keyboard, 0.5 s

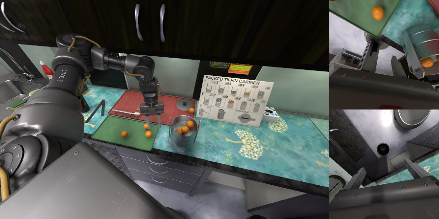R 605 330 -108, 0 100 0, -84 0 54, 110. L -53 485 382, 8 92 -38, 99 -3 13, 42. Base. Head 33 44. Camera 657, 0 70 72, 100 0 0

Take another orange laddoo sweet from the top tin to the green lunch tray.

L> d101 r31 s15 i11 e26 l1
